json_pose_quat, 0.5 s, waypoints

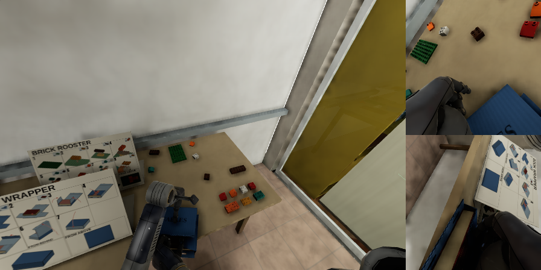R 286 105 807, 81 -10 -58, 14 99 3, 43, tips 14 6 125, 16 86 126, 6 44 75, -10 40 66, -21 39 59. L 404 79 813, -23 5 -97, -95 22 23, 71, tips 18 11 123, 15 -106 124, 6 -44 75, -10 -40 66, -21 -39 60. Base. Camera 115 -7 1444, 79 -6 -61, -7 -100 0
{"right": {"position": [0.286, 0.105, 0.807], "rotation": [0.458, 0.068, 0.886, -0.019], "gripper": 0.043, "thumb": [0.014, 0.006, 0.125], "index": [0.016, 0.086, 0.126], "middle": [0.006, 0.044, 0.075], "ring": [-0.010, 0.040, 0.066], "little": [-0.021, 0.039, 0.059]}, "left": {"position": [0.404, 0.079, 0.813], "rotation": [0.072, 0.617, -0.778, -0.091], "gripper": 0.071, "thumb": [0.018, 0.011, 0.123], "index": [0.015, -0.106, 0.124], "middle": [0.006, -0.044, 0.075], "ring": [-0.010, -0.040, 0.066], "little": [-0.021, -0.039, 0.060]}, "base": [0.000, 0.000, 0.000]}

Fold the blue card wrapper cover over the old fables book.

{"right": {"position": [0.295, 0.100, 0.798], "rotation": [0.438, 0.057, 0.897, -0.030], "gripper": 0.049, "thumb": [0.035, 0.001, 0.123], "index": [0.025, 0.086, 0.126], "little": [-0.021, 0.039, 0.060]}, "left": {"position": [0.415, 0.078, 0.812], "rotation": [0.132, 0.614, -0.777, -0.039], "gripper": 0.068, "thumb": [0.013, 0.008, 0.123], "index": [0.015, -0.105, 0.124], "ring": [-0.011, -0.040, 0.066], "little": [-0.021, -0.038, 0.060]}}
